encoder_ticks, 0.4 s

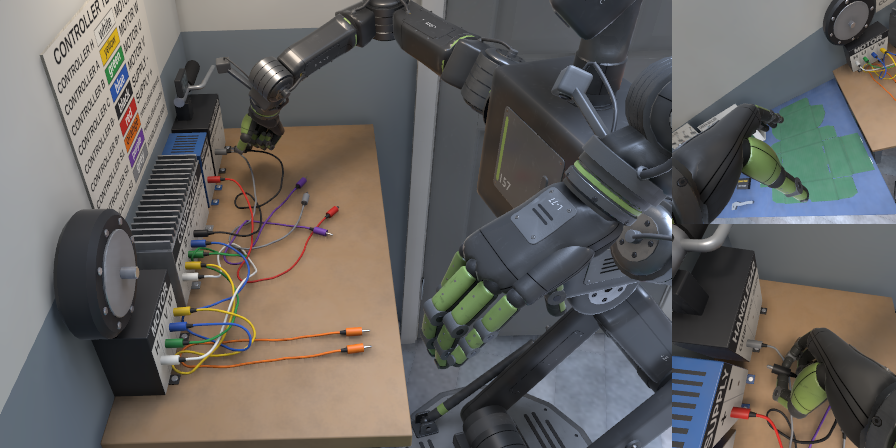R joints 113 75 -121 105 -113 85 -18, 466 -479 936, 52 9 -85, -44 -83 -35, 2, tips 18 34 106, 18 57 108, 7 46 63, -10 43 55, -22 42 50. L joints 23 120 19 117 117 -79 33, 328 333 1233, 0 0 -100, -100 0 0, 96, tips 15 12 123, 21 -106 124, 4 -106 125, -13 -107 122, -28 -104 102. Torso joints 397. Base. Camera 548 653 1634, -19 -76 -63, -97 26 -2
3333,2897,667,3241,760,3013,1844,2,18,34,106,18,57,108,7,46,63,-10,43,55,-22,42,50,2306,3410,2260,3379,3378,1147,2425,96,15,12,123,21,-106,124,4,-106,125,-13,-107,122,-28,-104,102,397,0,0,2048

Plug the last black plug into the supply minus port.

3276,2876,664,3211,747,2882,1748,0,21,54,94,23,37,95,7,46,63,-11,43,55,-22,42,51,2307,3410,2260,3380,3378,1147,2425,96,15,12,123,21,-106,124,4,-106,125,-13,-107,122,-28,-104,102,397,0,0,2048
